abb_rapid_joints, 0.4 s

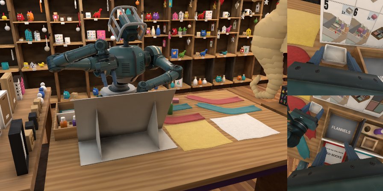R joints 119 73 -90 122 -76 97 35, 382 -295 210, 25 7 -97, 26 -97 0, 55. L joints 80 -3 -97 82 -157 62 82, 561 -171 48, 78 -34 -52, -40 -92 1, 64. Torso joints 237. Base. Camera 1496 -788 560, -80 51 -33, 54 84 -1
T_ROB_R: MoveAbsJ [119.3,73.2,-89.7,121.6,-76.0,97.1,35.3], vmax, fine, tool0;
T_ROB_R: g_MoveTo 55.2;
T_ROB_L: MoveAbsJ [80.4,-2.6,-96.8,81.6,-157.4,61.9,82.1], vmax, fine, tool0;
T_ROB_L: g_MoveTo 63.8;
Set_torso [236.9];
Set_base [0.0,0.0,0.0];

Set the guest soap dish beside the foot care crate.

T_ROB_R: MoveAbsJ [119.4,73.1,-89.6,121.6,-75.9,97.2,35.3], vmax, fine, tool0;
T_ROB_L: MoveAbsJ [79.4,-3.0,-98.8,80.4,-159.0,60.4,84.1], vmax, fine, tool0;
T_ROB_L: g_MoveTo 58.9;
